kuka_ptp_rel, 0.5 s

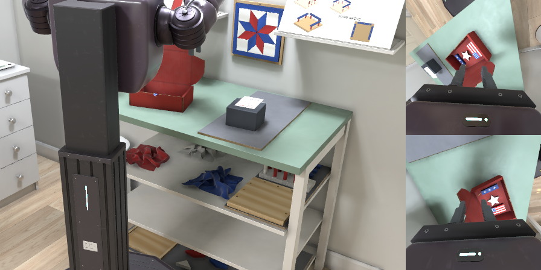R joints 124 19 -128 87 -66 29 -91, 562 -127 227, 8 -2 -100, -91 41 -9, 36. L joints 110 39 -111 80 -71 40 -92, 548 159 228, -12 -42 -90, 71 59 -37, 36. Torso joints 748. Base. Camera -1248 -579 730, 88 20 -42, 24 -97 4

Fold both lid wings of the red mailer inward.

R: PTP_REL {A1 -3.17, A2 -6.06, A3 -4.92, A4 -15.05, A5 -1.27, A6 10.42, A7 -28.01}
L: PTP_REL {A1 6.20, A2 -23.21, A3 -15.18, A4 -13.47, A5 -0.42, A6 -1.08, A7 -34.03}
SET_torso({t1 1.1})
